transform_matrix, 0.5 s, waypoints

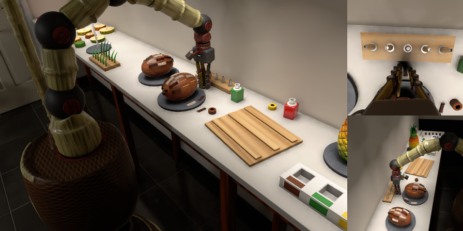R 638 120 870, 0 0 -100, 24 -97 0, 19. Base. Camera 40 -921 1510, 31 77 -55, 89 -44 -11
matrix: 0.970 0.244 0.004 0.638 0.244 -0.970 0.002 0.120 0.005 -0.001 -1.000 0.870; gripper: 0.019
base: 0.000 0.000 0.000

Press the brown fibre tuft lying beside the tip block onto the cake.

matrix: 0.970 0.244 0.006 0.637 0.244 -0.970 0.003 0.120 0.006 -0.002 -1.000 0.870; gripper: 0.009
